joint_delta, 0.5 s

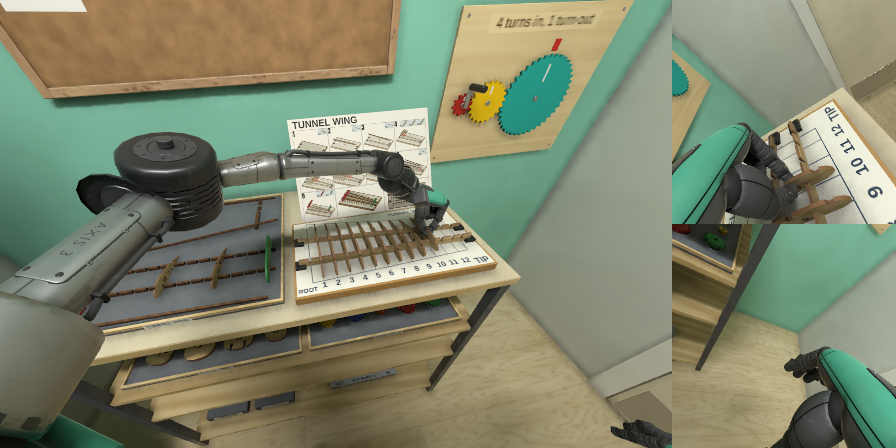R joints 84 111 -125 123 -163 17 -118, 301 -432 711, 0 0 -100, 100 0 0, 96, tips 15 -12 123, 21 106 124, 4 106 125, -13 107 122, -28 104 102. L joints 104 18 -106 70 113 -36 -15, 613 -69 913, 2 -12 -99, -51 85 -12, 0, tips 15 -39 124, 16 -53 126, 6 -44 64, -10 -41 58, -21 -41 52. Torso joints 218. Base. Head 15 30. Camera 155 24 1279, 74 23 -63, 26 -96 -4

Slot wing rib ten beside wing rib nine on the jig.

R500500501500500500500500t500500500i500500500r500500500 L502499481515473526520500t501492498i501508497m500500501r500500500l500501500 B500500500
